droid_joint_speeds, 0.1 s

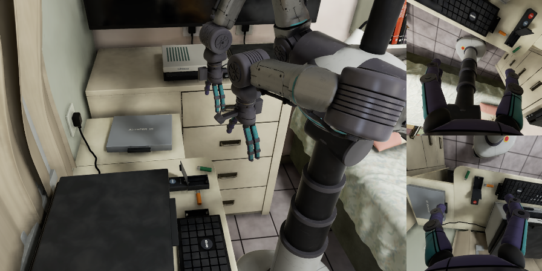R joints 166 10 -10 138 -14 -28 -84, 226 -235 293, 0 0 -100, 11 99 0, 81, tips 0 -46 96, 8 45 97, -8 45 97. L joints 116 8 77 101 114 77 -3, 273 -25 317, 0 0 -100, 0 -100 0, 83, tips 0 50 96, 8 -49 97, -8 -49 97. Torso joints 399. Camera 594 415 750, -37 -70 -61, -89 45 1

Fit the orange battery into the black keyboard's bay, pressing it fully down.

[-0.78, -0.27, 0.13, -0.15, 0.73, 0.59, 1.02, 0.25, 0.000, 0.037, 0.002, 0.000, -0.039, 0.002, 0.000, -0.039, 0.002, 0.08, 0.65, -0.10, 0.57, -0.08, -0.02, -0.09, 0.00, 0.000, 0.000, 0.000, 0.000, 0.000, 0.000, 0.000, 0.000, 0.000, 0.000]
